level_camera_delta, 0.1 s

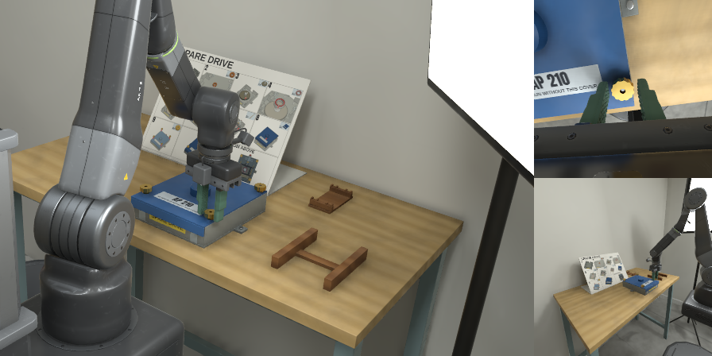R -56 645 1252, 0 100 1, 79 1 -61, 34. Base. Camera 716, 4 41 91, 100 -9 0

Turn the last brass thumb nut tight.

R499499500500500500466 B500500500
